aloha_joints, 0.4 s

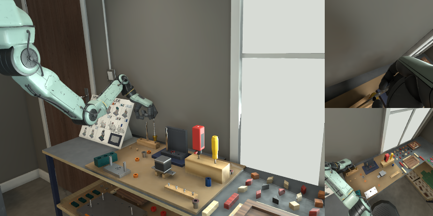R joints -25 41 71 -37 -100 65, 740 179 172, 0 -1 -100, 63 -78 0, 13, tips 22 34 128, 23 79 131, 8 52 89, -13 48 79. Torso joints 675. Base. Camera -171 -1035 641, 63 74 -26, 75 -66 -6
[-0.435, 0.715, 1.244, -0.639, -1.739, 1.143, 0.11, 0.022, 0.034, 0.128, 0.023, 0.079, 0.131, 0.008, 0.052, 0.089, -0.013, 0.048, 0.079, 0.675, 0.000, 0.000, 0.000]

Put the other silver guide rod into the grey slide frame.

[-0.434, 0.708, 1.246, -0.636, -1.730, 1.148, 0.11, 0.022, 0.034, 0.128, 0.023, 0.079, 0.130, 0.008, 0.052, 0.089, -0.014, 0.048, 0.079, 0.675, 0.000, 0.000, 0.000]
